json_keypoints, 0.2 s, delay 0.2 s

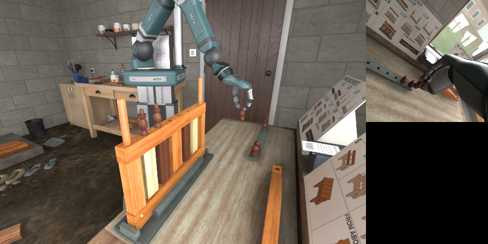R 295 521 999, 4 11 -99, 45 89 11, 9, tips 15 34 124, 21 56 125, 4 60 125. Base. Camera 1042 437 1199, -92 -21 -34, -21 98 -2
{"arm": {"points": [290.7, 508.7, 1118.2, 289.0, 508.7, 997.3, 301.8, 534.1, 1000.5], "thumb": [15.3, 34.1, 123.8], "index": [21.1, 55.7, 124.5], "middle": [3.8, 59.7, 125.3]}, "base": [0.0, 0.0, 0.000]}

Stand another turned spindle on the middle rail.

{"arm": {"points": [386.1, 436.4, 1168.8, 390.3, 443.6, 1048.6, 402.8, 458.9, 1051.7], "thumb": [15.5, 44.2, 120.8], "index": [21.2, 51.3, 122.9], "middle": [4.2, 53.8, 123.1]}}
